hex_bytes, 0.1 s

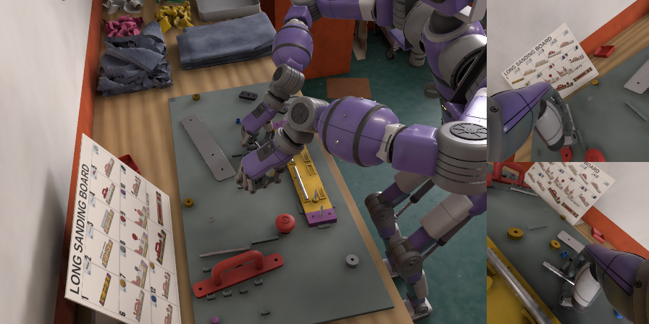R -22 910 995, -6 100 -4, -89 -7 -45, 5, tips 17 32 106, 18 61 108, 6 43 74, -10 40 66. L -12 755 692, 0 100 0, 98 0 20, 8, tips 18 -30 106, 18 -64 108, 6 -43 74, -10 -40 66. Base. Camera 915, -5 70 72, 100 7 0

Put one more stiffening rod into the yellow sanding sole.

800800800800800800FDA8008008008027F0801800800800800800800800800800800800800E90800800800800800800800800800800800800800800800
